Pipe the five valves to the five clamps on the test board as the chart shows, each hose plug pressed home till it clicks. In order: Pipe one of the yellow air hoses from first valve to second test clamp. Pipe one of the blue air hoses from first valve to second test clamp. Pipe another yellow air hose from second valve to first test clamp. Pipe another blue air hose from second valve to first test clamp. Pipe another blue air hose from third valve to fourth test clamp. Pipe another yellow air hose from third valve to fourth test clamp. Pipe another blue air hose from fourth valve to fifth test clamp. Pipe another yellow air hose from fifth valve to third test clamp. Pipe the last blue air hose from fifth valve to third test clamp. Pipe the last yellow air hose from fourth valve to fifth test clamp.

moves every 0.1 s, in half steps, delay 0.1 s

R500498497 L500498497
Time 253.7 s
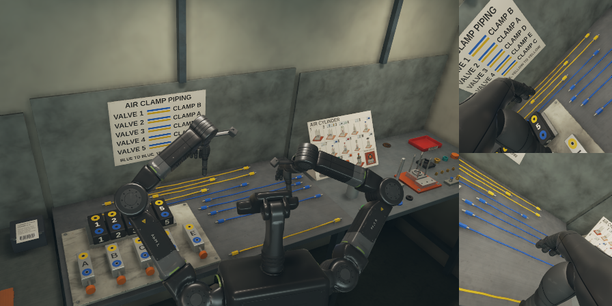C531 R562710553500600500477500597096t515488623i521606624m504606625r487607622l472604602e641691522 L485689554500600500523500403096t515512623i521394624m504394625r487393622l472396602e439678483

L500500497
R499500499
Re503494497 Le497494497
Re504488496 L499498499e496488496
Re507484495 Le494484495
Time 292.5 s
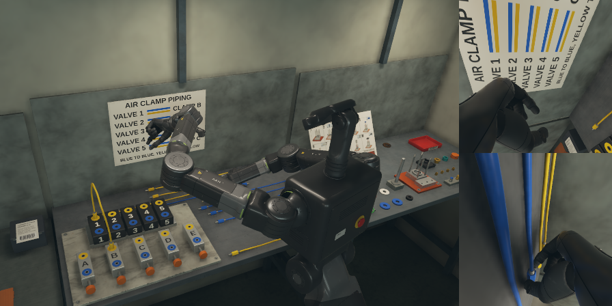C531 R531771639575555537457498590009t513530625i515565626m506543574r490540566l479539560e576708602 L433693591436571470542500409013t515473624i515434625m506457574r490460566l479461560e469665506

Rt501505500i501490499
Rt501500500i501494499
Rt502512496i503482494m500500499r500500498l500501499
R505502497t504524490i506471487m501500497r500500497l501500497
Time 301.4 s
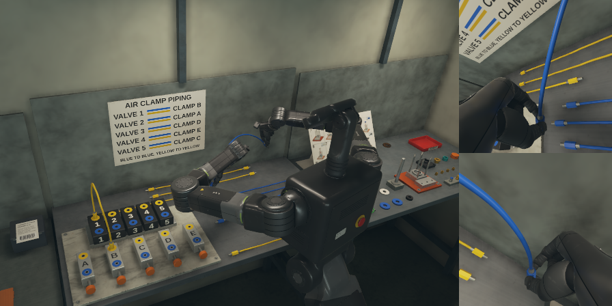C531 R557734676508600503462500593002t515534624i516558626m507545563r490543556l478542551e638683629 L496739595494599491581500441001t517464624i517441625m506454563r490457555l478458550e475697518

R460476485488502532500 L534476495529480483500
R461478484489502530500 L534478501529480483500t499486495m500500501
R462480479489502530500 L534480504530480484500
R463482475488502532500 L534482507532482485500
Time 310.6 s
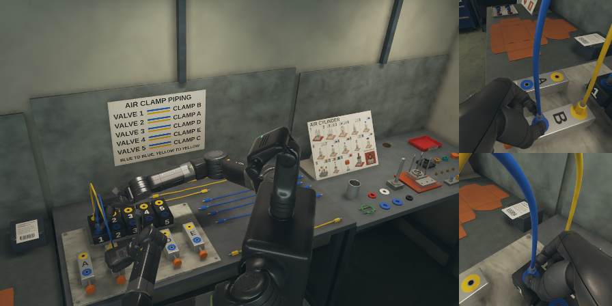C531 R393750535468585457418498557000t516537623i516559626m507545563r490543556l478542551e500702574 L416755499479584551590497543000t517463623i516441625m506454563r490457555l478458550e453721407

R507532498 L504518498
R507532498 L504526498499500499500
Rt503530485i507465481 L504532498
L504532498i506531484
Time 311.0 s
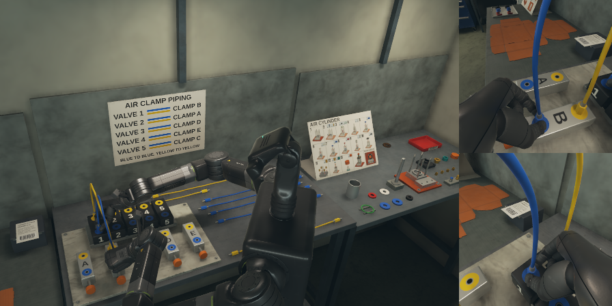C531 R393752535468584457418497557000t517538623i516559626m507545563r490543556l478542551e500703574 L416755499478583551590497543000t518463623i516441625m506454563r490457555l478458550e453722407

hold
hold
hold
L501514499
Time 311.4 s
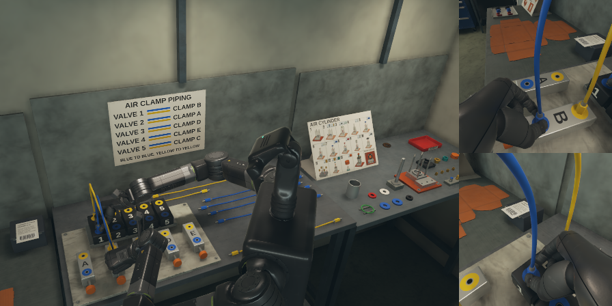C531 R393752535468584457418497557000t517538623i516559626m507545563r490543556l478542551e500703574 L416756499477583551590498543000t520463623i516441625m506454563r490457555l478458550e454722407

L501502499
L504500501493500502500
L506502503489500509500
L506502503
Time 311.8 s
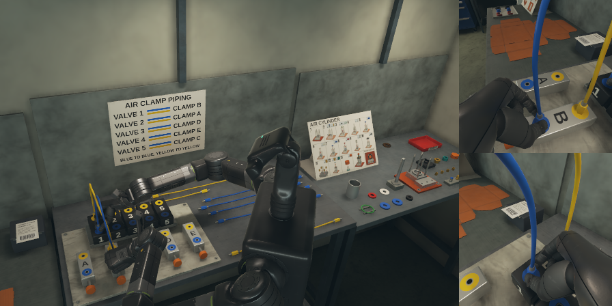C531 R392752535468584457418497557000t517537623i516559626m507545563r490543556l478542551e500703574 L416755499477584549590499543000t519463623i516441625m506454563r490457555l478458550e453722407

R507524498
hold
hold
L503502503494500500500
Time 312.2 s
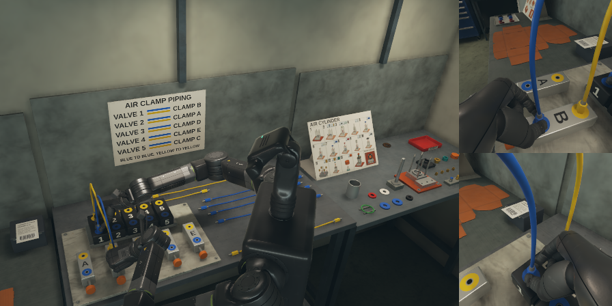C531 R392752535468584457418497557000t518537623i516559626m507545563r490543556l478542551e500703574 L416755499474585547590503543000t519463623i516441625m506454563r490457555l478458550e453722409

L503502503490500499500
L503504503e496490510
hold
L503508500t501472486
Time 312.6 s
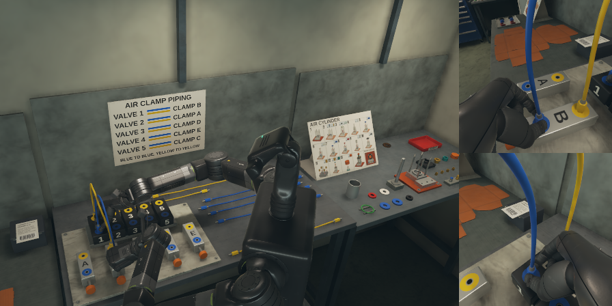C531 R392752535468584457418497557000t518537623i516559626m507545563r490543556l478542551e500703574 L417755499474586543590505543000t519463623i516441625m506454563r490457555l478458550e453721411

L503510500
L503512500
L503514500
L504516498
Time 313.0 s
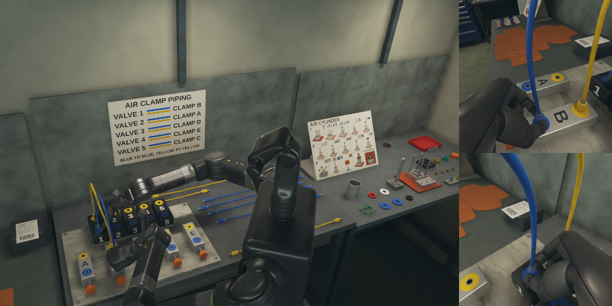C531 R392752535468584457418497557000t518537623i516559626m507545563r490543556l478542551e500703574 L417755499474586543590506543000t519463623i516441625m506454563r490457555l478458550e453720410

L504520498
L504528498
L504534498
L506532500
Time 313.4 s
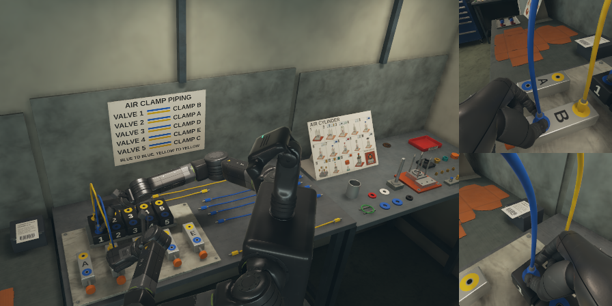C531 R392752535468584457418497557000t518537623i516559626m507545563r490543556l478542551e500703574 L417757499473586544590506543000t521462623i516441625m506454563r490457555l478458550e453721410

L506526500
hold
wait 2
R505518497t500516494i503481493 L504518498t498486495i503516494
R505512497t500499500i500499500 L503512500t499500500i500501500
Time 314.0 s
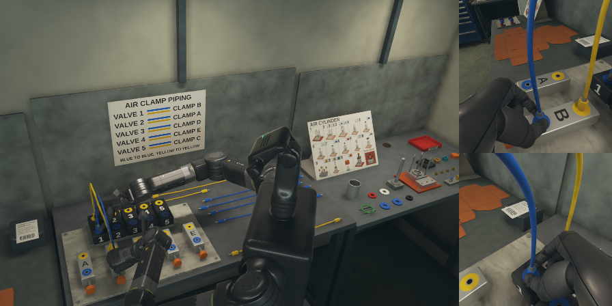C531 R393752535468584457418497557000t518537623i516559626m507545563r490543556l478542551e500703574 L417757499473586544590506543000t522462623i516441625m506454563r490457555l478458550e453722410

R503506497i500501500 L501506499t500501500i500499500
R503500497t500498500i500501500 L501498499t500502500i500499500
R501492496t500498500i500500499 Lt500502500i500499500
R506492500t500497500i500501499 L503492494t500502500i500498500
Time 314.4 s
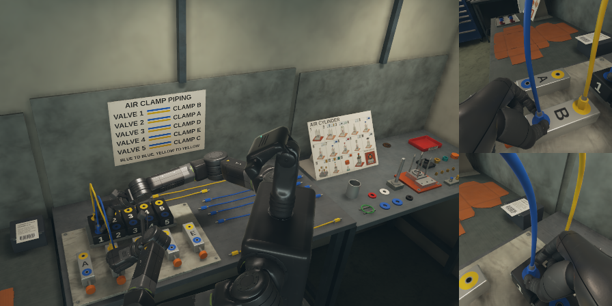C531 R393752535470585457418499557003t518535623i516562627m507545563r490543556l478542551e500703574 L417757499475587543590505543003t522465623i516438625m506454563r490457555l478458550e453722410

R515486513t499492501i499506499m500499504r500500503l500498503 L513490479501500496500t497506501i499495500m500502503r500501504l500501503
R527476530499500499500t498494501i499505499r500499504l500499503 L524480465504500493500t495506501m500501503
R541448532t498495501m500499508r500498507l501498506 L536452463504500493500t495506501i500498500m500500505r500502507l501502506e492486464
R550422526i499500500l501500504 L545424465t496503501m500500504r500501503l500501503e486472474
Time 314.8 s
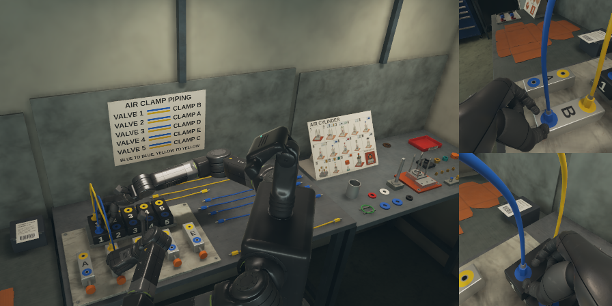C531 R396749539470585457418500557012t516529624i515568625m507544566r490542559l478541553e503702577 L420754494478587544590501543010t519470624i515434625m506456565r490458559l478459553e453722407

R552404520i500499500m500501504r500501504l500500503 L546406469m500503505r500500502l501502504e482466487
R548402516i500498500m499500502r500500502l500500502e537452533 L544402475m500502505r500500502l501501503e484466497
R536398511m499500502r500500502e525450523 L533398481i499500500e482460508
R522396506 L519392488t499500500r500500502l500500502e480448514
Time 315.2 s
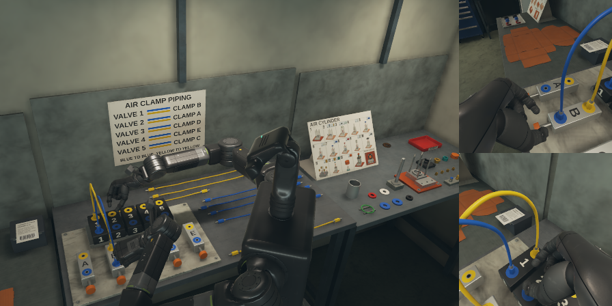C531 R407730543470585457418500557013t515527625i515567625m506544572r490541564l478540558e512694585 L429735489478587545590500543012t516472625i516434625m507458571r490459563l479461558e450715403

R510404501m500500502l500500501 L509390492m500499502r500500502e472420513
R503412497501500499500r500499501 L503390494e471388506
R498416490508498494500 L495394485496502499500e475372489
R495420485516496491500l501499501 L487404467490504496500r500501501e487374467
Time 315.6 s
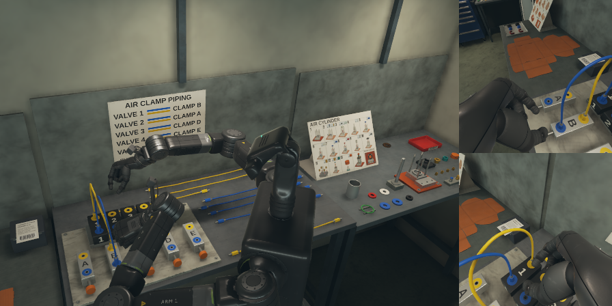C531 R408711544470586458418500557013t515527625i515567625m506543574r490540566l478540559e513685586 L430713487478587544590501543012t515472625i515433625m507457573r490459565l478461559e445699405

R492440479523494486500 L477430445484504491500e498390445
R492462476525494484500 L468456428480506490500e509410433
R490476478525496484500 L461472414475508489500e520416424
R490480481526496486500 L457476408471508487500e528414421
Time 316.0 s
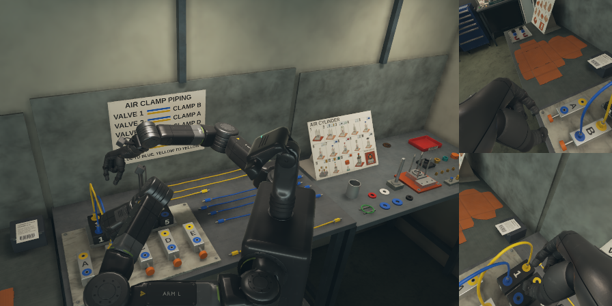C531 R407700541481594470416500554013t515527625i515567625m506543574r490540566l479539560e505676581 L425701475485593534592501540012t515472625i515433625m507457574r490460566l478461559e444676395

R490478478527494484500 L456474405471508487500e531428429
R490480475530494481500 L458478403471506487500e525464445
R490476472532494483500 L456476405470506489500e521480452
R490478472533494484500 L456480405470508489500e519486461
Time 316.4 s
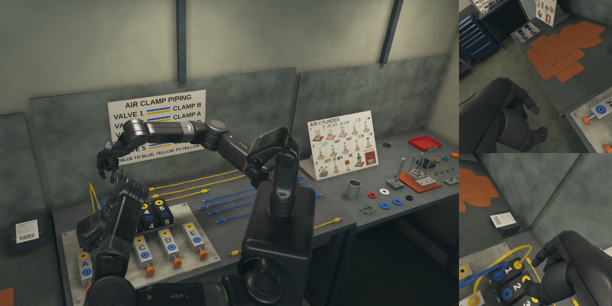C531 R405696537494599489414500550013t515527625i515567625m506543574r490540566l479539560e496669572 L415696455495599514594500535012t515472625i515433625m507457574r490460566l478461559e450662380

R490480475534494483500 L456478405470508489500e518488465
R490478475534494483500 L458478406468508490500e517488469
R490478475533494484500 L458478406468508490500e516490474
R490480475532494485500 L458480409470508492500e514490478
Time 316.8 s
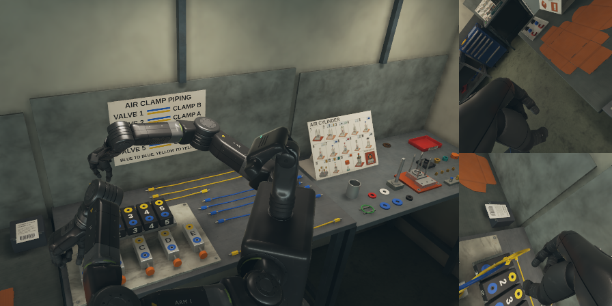C531 R402692533507599514411500546013t515527625i515567625m506543574r490540566l479539560e487661560 L406692434503600492596500529012t515472625i515433625m507457574r490460566l478461559e453660373

R493484481526494486500 L468484425476506494500
R496488486519496490500 L477486447481504497500
R500492494511498497500 L489490474489502498500
L498496493
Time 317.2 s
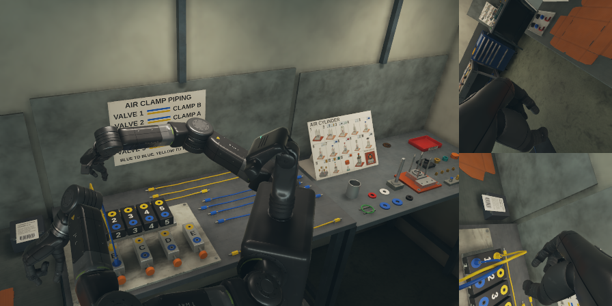C531 R401689529515594530410500543013t515527625i515567625m506543574r490540566l479539560e482657549 L399689419507597476597500525012t515472625i515433625m507457574r490460566l478461559e456658369

R504498504500500500500
hold
hold
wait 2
R502498504 L504498504
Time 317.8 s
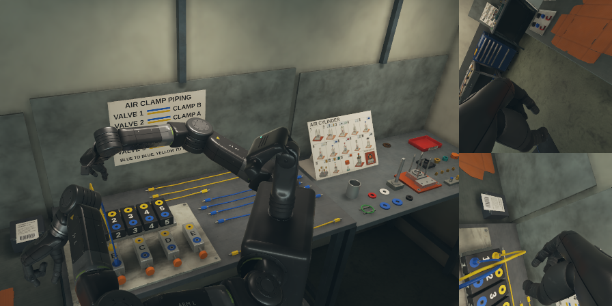C531 R401689529515594531410500543013t515527625i515567625m506543574r490540566l479539560e481657548 L399689419507597475597500525012t515472625i515433625m507457574r490460566l478461559e456658369

R503498505
hold
hold
hold
hold
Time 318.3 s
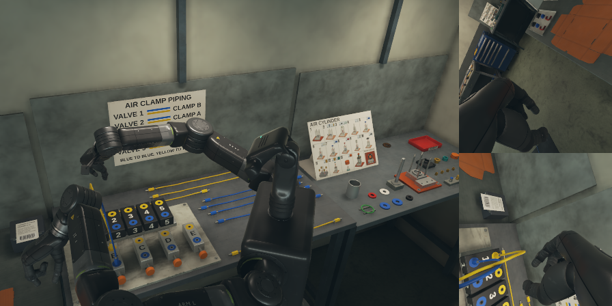C531 R401689530515594531410500543013t515527625i515567625m506543574r490540566l479539560e481657548 L399689419507597475597500525012t515472625i515433625m507457574r490460566l478461559e456658369

B501501495
B504503487
B507505478
B510507470
B513509461
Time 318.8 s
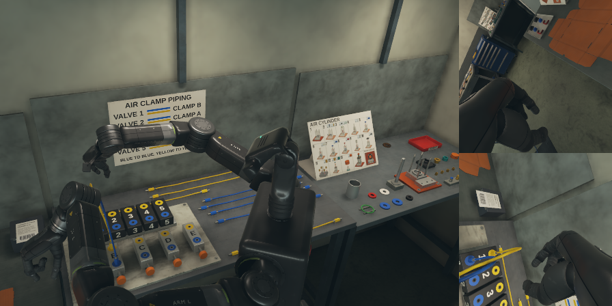C531 R402689534516594530411500546013t515527625i515567625m506543574r490540566l479539560e483657549 L396689424505597475598500522012t515472625i515433625m507457574r490460566l478461559e451658371

B515510453
B517512446
B520513439
B522514434
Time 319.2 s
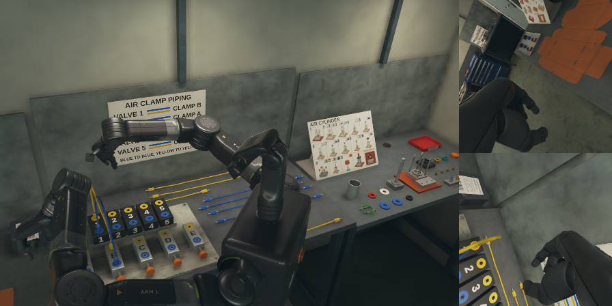C531 R406689550520594528419500558013t515527625i515567625m506543574r490540566l479539560e489657554 L385690442502597474600500508012t515472625i515433625m507457574r490460566l478461559e432658382

B523515429
B524516424
B526517421
B527517420
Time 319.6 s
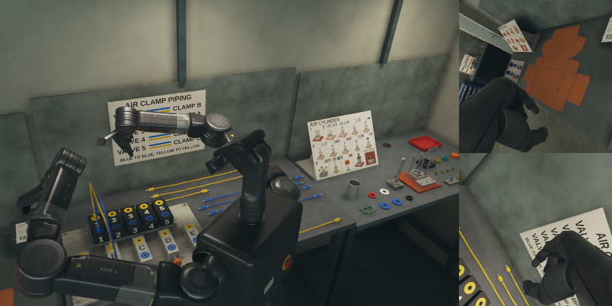C531 R417689573525594523433500574013t515527625i515567625m506543574r490540566l479539560e499657560 L374690472497597474599500486012t515472625i515433625m507457574r490460566l478461559e407658404

B527517419
B526517419
B526516420
B526516422
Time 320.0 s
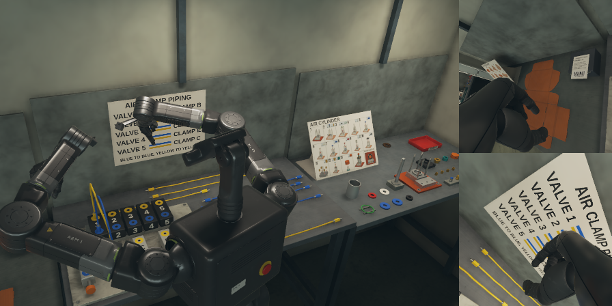C531 R436689597530594516453500588013t515527625i515567625m506543574r490540566l479539560e512657563 L369690509491597476593500463012t515472625i515433625m507457574r490460566l478461559e385658435

B524516426
B523515430
B522514434
B519513440
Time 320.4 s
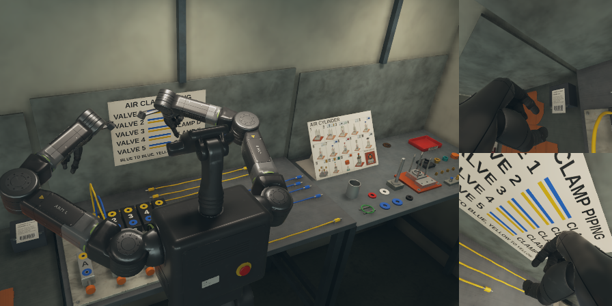C531 R458689613533594509475500597013t515527625i515567625m506543574r490540566l479539560e524657564 L373690544485597479582500442012t515472625i515433625m507457574r490460566l478461559e371658468

B517511446
B515509455
B512508462
B509507471
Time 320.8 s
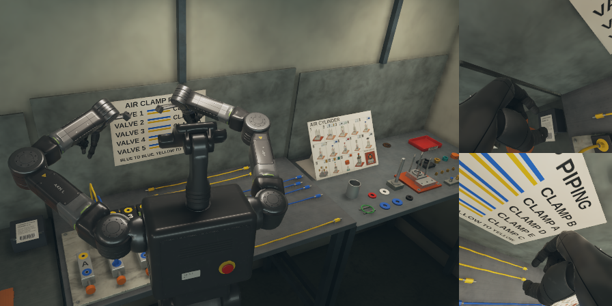C531 R476689622534594503491500600013t515527625i515567625m506543574r490540566l479539560e534657562 L381689568482597481571500430012t515472625i515433625m507457574r490460566l478461559e366658493

B506505479
B504503488
hold
hold
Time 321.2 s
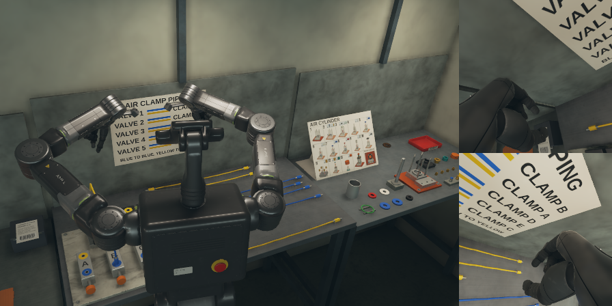C531 R484689625534594501498500600013t515527625i515567625m506543574r490540566l479539560e537657561 L385690577481597483566500425012t515472625i515433625m507457574r490460566l478461559e365658503

hold
L503498500
hold
hold
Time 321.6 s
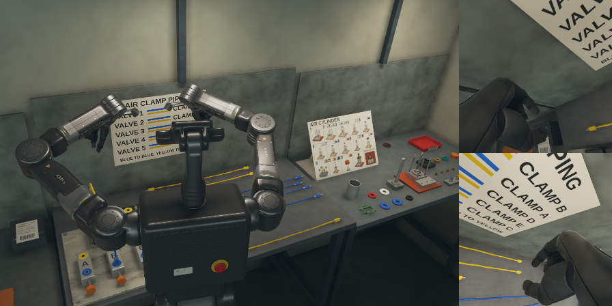C531 R484689625534594501498500600013t515527625i515567625m506543574r490540566l479539560e537657561 L385689577481597483566500425012t515472625i515433625m507457574r490460566l478461559e365658503

hold
hold
R500512497501498493500 L503498497495502506500
R496528496502498486500 L501498496489502512500e513484509
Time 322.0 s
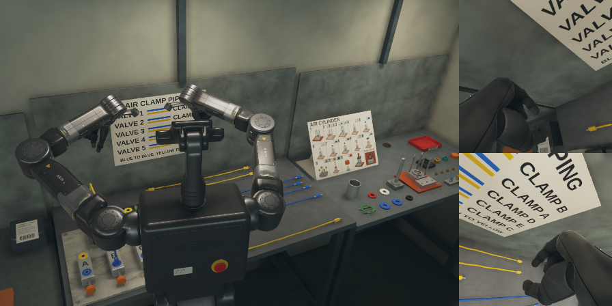C531 R484689625534594501498500600013t515527625i515567625m506543574r490540566l479539560e537657561 L385690577481597483566500425012t515472625i515433625m507457574r490460566l478461559e365658503

R491548495502496477500 L503502494484504521500e520470510
R488560495503494473500 L501502493480506525500e528462514
R488568495503492470500 L500502492477508528500e529464515
R490568493502492467500 L500502492477508528500e532464515
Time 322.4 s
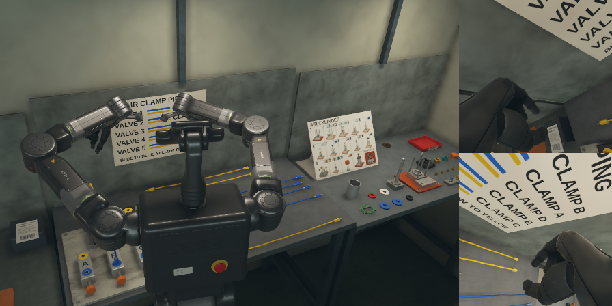C531 R483698625548588503495499600013t515527625i515567625m506543574r490540566l479539560e532660562 L384690576468591474564500423012t515472625i515433625m507457574r490460566l478461559e369653506

R490572493504494466500 L501502493481506524500e531468514
R487580494504494466500 L503502494487504518500e528472511
R488592495503494470500 L503502494489502512500e523476507
R491602495503494476500 L501502496492502509500
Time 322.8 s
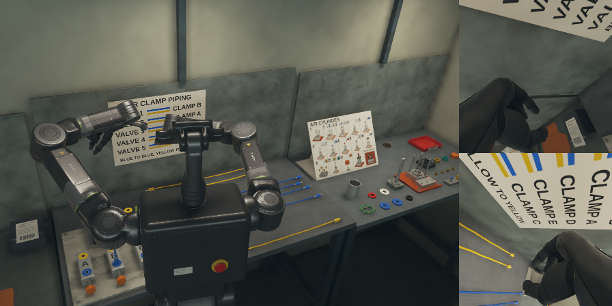C531 R481714624567574507490500599013t515527625i515567625m506543574r490540566l479539560e522667563 L383691574452580464560500420012t515472625i515433625m507457574r490460566l478461559e375646508

R498606496503496481500 L504502498495502509500
R500606497502496486500 L504502498495502509500
R501604499502498489500 L504502498493502507500
R500600497502498491500e474584487 L504502498495502506500
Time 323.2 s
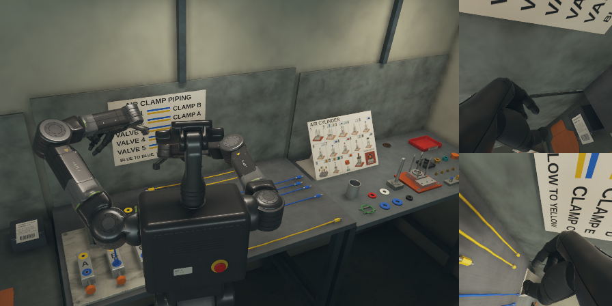C531 R479735624577563510487500599013t515527625i515567625m506543574r490540566l479539560e514681562 L383692574446575461559500419012t515472625i515433625m507457574r490460566l478461559e378644509

R501582496501498493500e482580487 L504502498497502506500
R503562497503498494500e489564485 L504500498497502506500
R504530498e492534491 L504498498
hold
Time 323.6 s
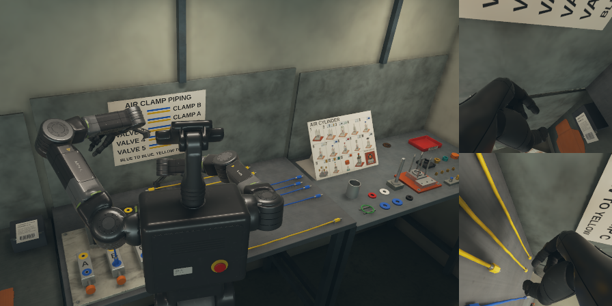C531 R479753624581558512486500599013t515527625i515567625m506543574r490540566l479539560e510696559 L383692574443571459558500419012t515472625i515433625m507457574r490460566l478461559e379644511

R501498499
hold
hold
R508508497500486500500
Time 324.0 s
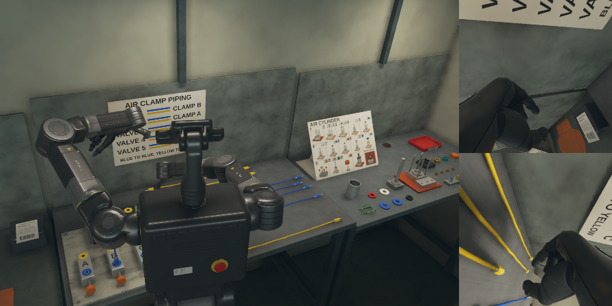C531 R479754624581557512485500599013t515527625i515567625m506543574r490540566l479539560e510698559 L383692574442571459558500419012t515472625i515433625m507457574r490460566l478461559e379644511

R512516495499474501500
R518522492500468503500
R518522492500468503500
R516522491501468501500
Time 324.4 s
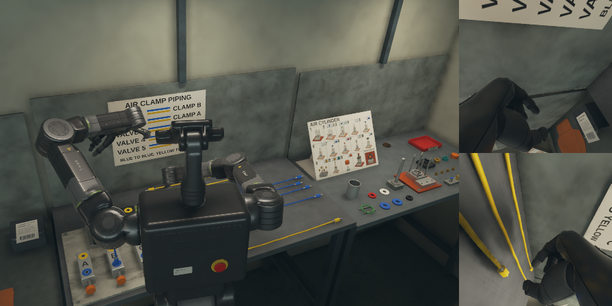C531 R481758623577558527468499595013t515527625i515567625m506543574r490540566l479539560e518697562 L383692574442571459558500419012t515472625i515433625m507457574r490460566l478461559e379644511

R514522494501468501500
R514526494500468503500
R517530493499470501500
R512536495500480500500e523508502
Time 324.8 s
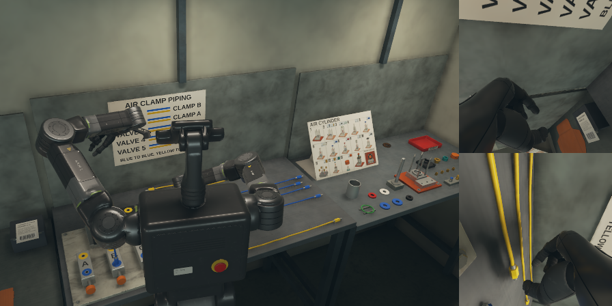C531 R483764623568559544447498585013t515527625i515567625m506543574r490540566l479539560e530697564 L383692574442571459558500419012t515472625i515433625m507457574r490460566l478461559e379644511

R505538497
R500532497
R500524497
R501512499
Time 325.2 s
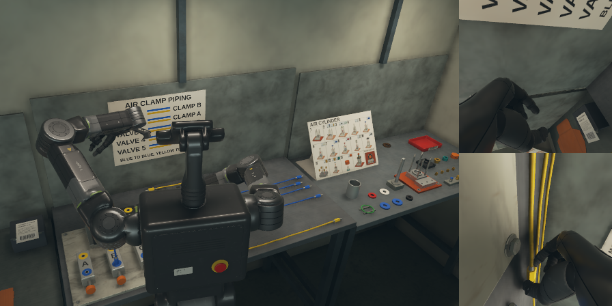C531 R484771623566558548442498581013t514527625i515567625m506543574r490540566l479539560e533700563 L383692574442571459558500419012t515472625i515433625m507457574r490460566l478461559e379645511

hold
hold
Rt503500500
Rt504500500
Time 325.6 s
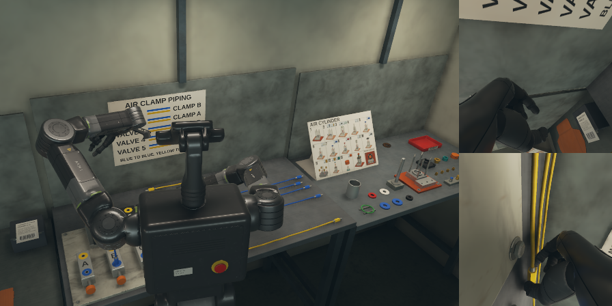C531 R484771623566558548442498581013t513527624i515566625m506543574r490540566l479539560e532701563 L383692574442571459558500419012t515472625i515433625m507457574r490460566l478461559e379645511

Rt503506500i501495500
R503506497t502506500
R503504497
Rt502506500i501493500
R505504497t502505500
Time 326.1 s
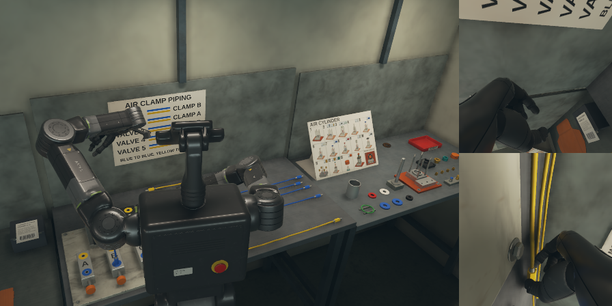C531 R484771623566558548442498581008t513531625i515565626m506543574r490540566l479539560e532701563 L383692574442571459558500419012t515472625i515433625m507457574r490460566l478461559e379645511

Rt501505500i501492500
R505504497t501506500i501490499
Rt502507498i502488497
R505504497t503519492i504477490m500500498r500500498l500500498
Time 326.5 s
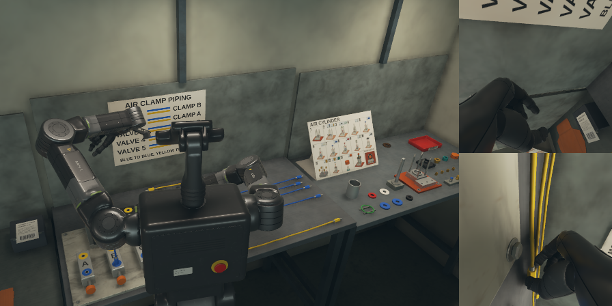C531 R484771623565558549442498581003t514535625i515563627m506543574r490540566l479539560e532701563 L383692574442571459558500419012t515472625i515433625m507457574r490460566l478461559e379645511

Rt505531485i507466483m500500497r500500497
Rt505533483i507465481m500500497l501500497
Rt505533484i507467483m500500497r500500497
Rm500500497r500500497l501501497
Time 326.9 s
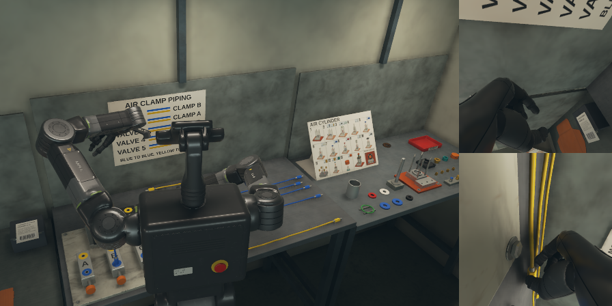C531 R484771623565558548442498581000t514536624i516559626m506544571r490540564l479539557e532701563 L383692574442571459558500419012t515472625i515433625m507457574r490460566l478461559e379645511

Rm500500497r500500497
Rm500500497r500500497l500500498
Rm500500497r500500497l500500498
R504502496 L504498498
